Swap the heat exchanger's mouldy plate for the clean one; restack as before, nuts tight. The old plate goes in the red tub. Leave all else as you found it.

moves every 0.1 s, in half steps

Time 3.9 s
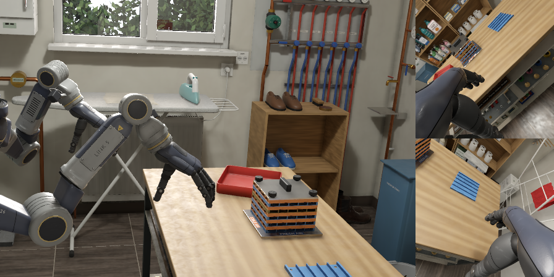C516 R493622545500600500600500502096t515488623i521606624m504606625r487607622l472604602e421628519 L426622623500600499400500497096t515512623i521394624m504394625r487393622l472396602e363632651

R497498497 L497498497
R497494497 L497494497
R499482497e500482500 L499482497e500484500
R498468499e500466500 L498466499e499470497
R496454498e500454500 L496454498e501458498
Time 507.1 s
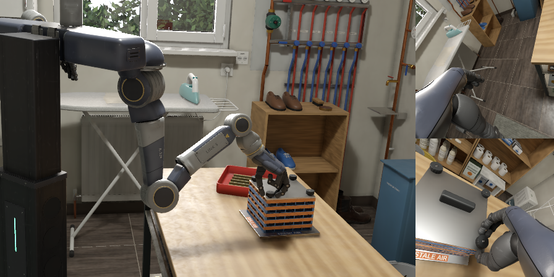C516 R556652639500600500600500498028t512525624i525567625m508569625r490541558l478540553e475645605 L373596744500600499447500415096t515512623i521394624m504394625r487393622l472396602e315606707

R500500498500482500500m499500500r500499504l500500504
R500500498500450500500l500500503
R498498498500428500500r500500502e500498480
R498498498500422500500m500499500r500500502l500500502
R501498496500420500500r500500502
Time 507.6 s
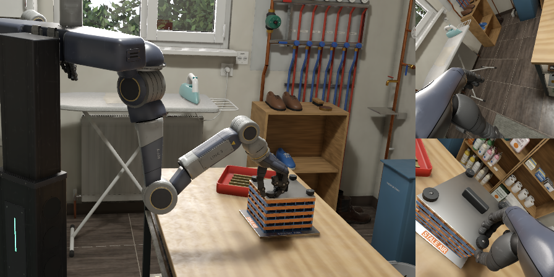C516 R556652639500600499587500550028t514525624i524568625m507569625r490540564l478540558e475645602 L373596743501600499447500415096t515512623i521394624m504394625r487393622l472396602e315606708

R500500498500418500500r500500502
R500498498502438500500l501500501
R500498498502470500500
hold
Rl500499501
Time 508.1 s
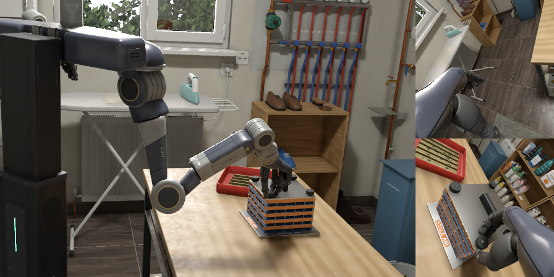C516 R556652639500600500563500578028t514525624i524568625m507568625r490540566l479540559e481642597 L374596744500600499447500415096t515512623i521394624m504394625r487393622l472396602e315606708

hold
Rt501503500i500496500m500496500
hold
Rt501503500i500496500m500496500
Rt500498500i500496500m500496500
Ri500496500m500496500
Ri500496500m500501500
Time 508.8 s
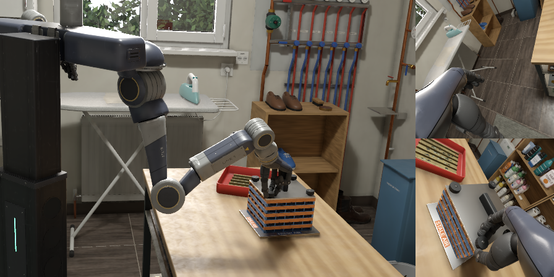C516 R556652639500600500563500577022t515525624i524562625m507564625r490540566l479539560e481642597 L374596744500600499447500415096t515512623i521394624m504394625r487393622l472396602e315606708

Rt501507499i499498499m499497499l500500499
Rt502520495i498493497m499492496r500501498l501501498
Rt502524492i498490496m499489495r500500497l501500497
Rt502521493l501501497
R498498498500510500500t502521493i498489496m500489495r500500497
R498498498500528500500t501520494m500489496r500500497l501500497
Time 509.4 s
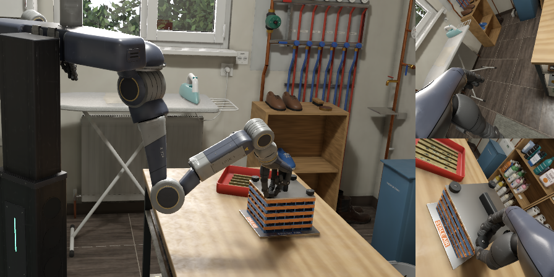C516 R556652639500600500565500576017t515530623i524562625m506563625r490540562l479540556e480643597 L373596744500600499447500415096t515512623i521394624m504394625r487393622l472396602e315606708

R498498498500542500500l500500498
R498498498500546500500t502521493r500500497l500500498
R499500496500548498500t504521493m500488495l500500498
R501500496500548498500t507524491i498488496m499485493r500501497l500501498
R501498496500546500500t509527490i498487496m499483493l500501498
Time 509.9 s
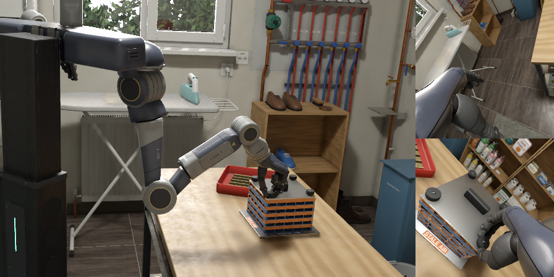C516 R556652639500600500590500543016t509531623i523560624m507564625r490540558l479540553e474645603 L373596744500600499447500415096t515512623i521394624m504394625r487393622l472396602e315606708

R501498494500546502500t511529488i498487495m499482492e499500504
R501500494500548500500r499501499l500501499
R499500494498548500500t512529488l500501499
R499498496498540500500r499501499
R499498496500524502500
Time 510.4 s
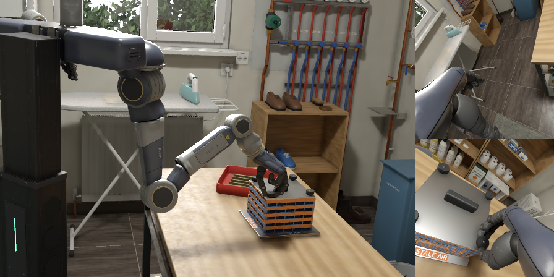C516 R556652639501600500600499503016t510531623i524560624m508564625r490541557l478542551e475645605 L373596744500600499447500415096t515512623i521394624m504394625r487393622l472396602e315606707

R499500494500512502500t507515496i498493498m498490496
Rt500501500i500500501m500499500
R497498493500502500500t500499500i500502500m500502500
R499500494t500498500i500503500m501503500
Rt501496499i500503499m500503499
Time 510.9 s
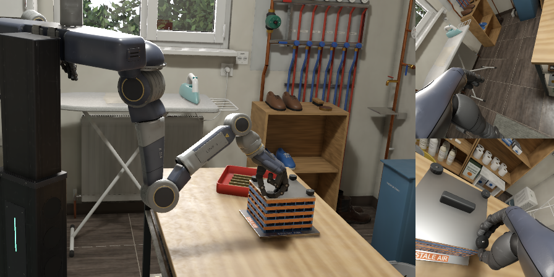C516 R556652639500600500600500498020t509529623i525563625m508567626r490542556l478542551e475645605 L373596744500600499447500415096t515512623i521394624m504394625r487393622l472396602e315606707

Ri500503500
R498500498t500497500
Rt500499500
R498500500500482500500
R498500500500450500500
